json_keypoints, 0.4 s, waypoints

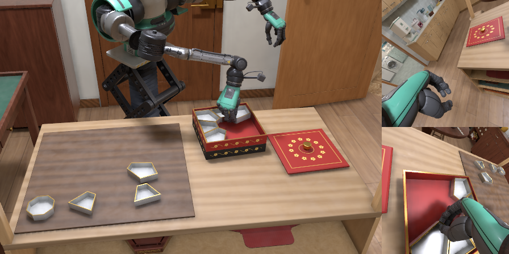R 584 -113 68, -2 25 -97, 14 -96 -25, 0, tips 15 40 124, 23 54 125, 7 53 125, -10 43 56, -22 42 51. L 508 310 220, 0 1 -100, -100 0 0, 13, tips 15 -33 124, 24 -60 125, 7 -61 125, -10 -40 66, -22 -39 60. Base. Camera 1262 -1233 965, -51 63 -59, 78 62 0
{"right": {"points": [585.7, -142.9, 184.6, 582.4, -103.9, 70.7, 585.3, -123.0, 65.8], "thumb": [15.1, 40.1, 123.8], "index": [23.4, 53.7, 124.7], "middle": [6.5, 53.2, 124.8], "ring": [-10.4, 42.6, 55.8], "little": [-21.8, 41.7, 50.8]}, "left": {"points": [507.5, 308.5, 340.3, 491.6, 309.6, 220.2, 524.2, 309.5, 220.4], "thumb": [15.0, -33.2, 124.0], "index": [23.7, -60.3, 125.0], "middle": [6.5, -61.3, 125.0], "ring": [-9.7, -40.0, 66.0], "little": [-21.5, -38.9, 59.9]}, "base": [0.0, 0.0, 0.000]}

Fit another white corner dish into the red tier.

{"right": {"points": [585.9, -142.8, 184.2, 582.5, -102.5, 70.7, 585.7, -123.9, 65.2], "thumb": [15.0, 38.8, 123.9], "index": [23.4, 56.4, 125.4], "middle": [6.1, 55.6, 125.1], "ring": [-10.6, 42.9, 55.6], "little": [-21.4, 41.7, 50.7]}, "left": {"points": [507.1, 308.6, 340.4, 491.3, 309.7, 220.4, 523.8, 309.6, 220.5], "thumb": [15.2, -33.4, 123.7], "index": [23.7, -60.2, 125.0], "ring": [-9.7, -40.0, 65.7], "little": [-20.6, -39.0, 59.9]}, "base": [0.0, 0.1, 0.000]}
